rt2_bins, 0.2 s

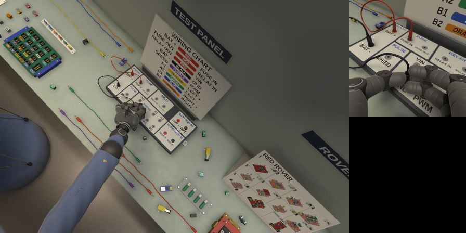R 830 -373 58, 57 54 -62, 72 -69 6, 0, tips 0 -14 159, 15 10 160, -15 6 158. Base. Camera 619 -747 1277, 28 17 -94, 83 -53 15

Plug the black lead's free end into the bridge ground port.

0 129 129 129 128 128 128 238 128 119 130 128 138 129 128 138 129 128 128 128
